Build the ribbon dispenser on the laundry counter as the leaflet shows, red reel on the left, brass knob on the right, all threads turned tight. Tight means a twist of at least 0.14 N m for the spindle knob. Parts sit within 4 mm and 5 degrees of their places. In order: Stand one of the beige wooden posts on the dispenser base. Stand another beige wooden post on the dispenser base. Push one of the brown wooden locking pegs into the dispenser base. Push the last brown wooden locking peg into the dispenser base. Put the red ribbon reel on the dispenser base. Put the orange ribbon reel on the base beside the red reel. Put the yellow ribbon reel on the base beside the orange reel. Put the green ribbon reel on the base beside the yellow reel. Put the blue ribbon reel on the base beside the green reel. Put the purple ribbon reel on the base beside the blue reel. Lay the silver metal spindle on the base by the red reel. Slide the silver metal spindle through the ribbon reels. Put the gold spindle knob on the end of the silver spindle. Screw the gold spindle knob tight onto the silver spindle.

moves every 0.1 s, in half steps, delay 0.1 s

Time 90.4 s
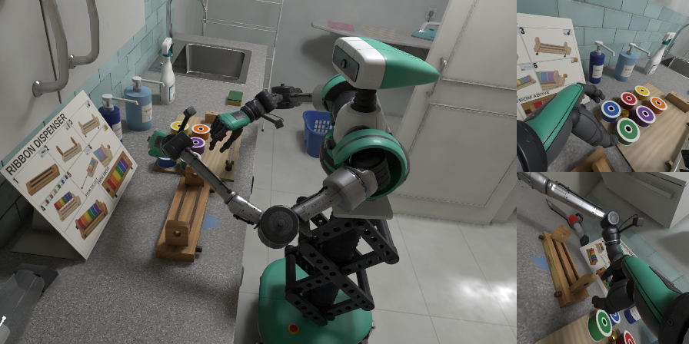C536 R486666506457586473440450438022t515521625i515573625m506543574r490540566l479539560e545666611 L450671505525571567593503463078t515500624i524407625m507407626r490460566l479461559e529664420

R487480614484518478500 L480524611485510506500
R487480614484516478500 L480528611486510504500
R487480614484516478500 L479536607486510504500
R487482614482516477500 L480542599488508504500
R487482614484516478500 L485540575492504504500
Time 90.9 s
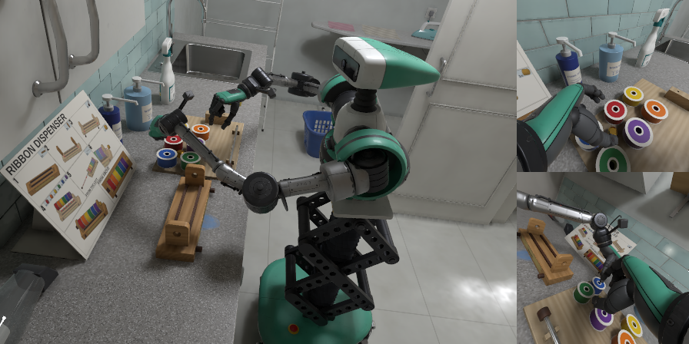C536 R483661535470589466422456455022t515521625i515573625m506543574r490540566l479539560e564657629 L445678534528579554588500453078t515500624i524407625m507407626r490460566l479461559e519659446

R487482614484516478500 L490534549
R486482611484516478500 L495522521
R487484609484516480500 L498510506500500500500
R486486611484516478500
R485486613484516478500
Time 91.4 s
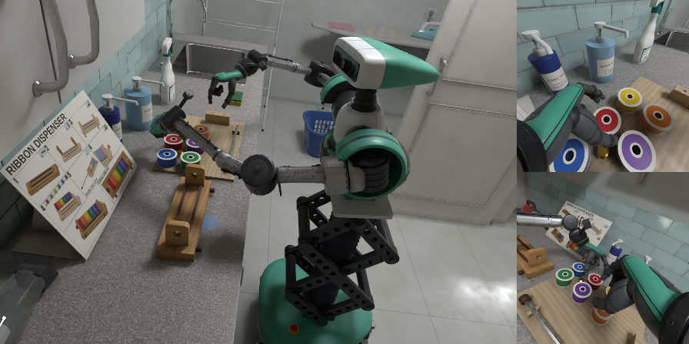C536 R480657564481588456409467473022t515521625i515573625m506543574r490540566l479539560e580647636 L443685545528582550587500451078t515500624i524407625m507407626r490460566l479461559e518657459

R485486613482516477500
R483488613482514477500
R483488613484514478500e492494499
R482488612484516478500e484504497
R478490611485516480500e468510494
